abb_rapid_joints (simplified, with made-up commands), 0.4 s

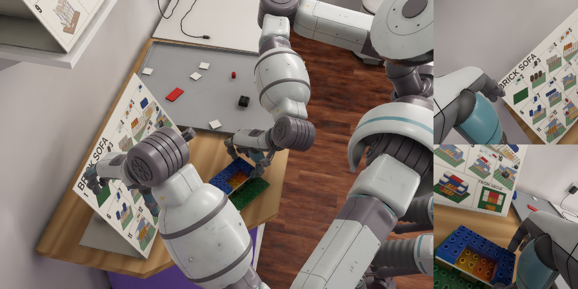R joints 131 -3 -98 123 63 -111 140, 482 214 51, 8 2 -100, 96 -28 7, 37, tips 22 18 149, 24 94 139, 9 56 79. L joints 52 76 27 108 79 -100 12, 578 604 303, 0 0 -100, -100 0 0, 119, tips 21 14 152, 30 -130 154, 6 -130 154. Torso joints 291. Base. Camera 107 1064 1183, 32 -58 -75, -87 -49 1
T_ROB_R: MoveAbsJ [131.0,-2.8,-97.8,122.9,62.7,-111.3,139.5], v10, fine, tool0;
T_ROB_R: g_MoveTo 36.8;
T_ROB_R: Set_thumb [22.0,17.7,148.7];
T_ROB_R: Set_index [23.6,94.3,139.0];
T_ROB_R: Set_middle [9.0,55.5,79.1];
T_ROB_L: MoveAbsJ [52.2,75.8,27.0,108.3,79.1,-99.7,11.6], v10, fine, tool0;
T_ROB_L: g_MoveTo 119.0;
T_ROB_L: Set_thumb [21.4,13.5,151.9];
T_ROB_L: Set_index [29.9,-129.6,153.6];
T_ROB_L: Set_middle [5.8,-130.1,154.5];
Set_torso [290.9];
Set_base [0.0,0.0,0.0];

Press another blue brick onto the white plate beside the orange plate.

T_ROB_R: MoveAbsJ [129.0,-3.3,-99.6,122.6,59.6,-112.0,140.0], v30, fine, tool0;
T_ROB_R: g_MoveTo 21.8;
T_ROB_R: Set_thumb [24.9,43.2,144.0];
T_ROB_R: Set_index [26.7,74.5,132.9];
T_ROB_R: Set_middle [9.0,55.4,78.8];
T_ROB_L: MoveAbsJ [52.4,76.2,26.4,107.9,79.3,-99.3,11.6], v10, fine, tool0;
Set_torso [288.9];
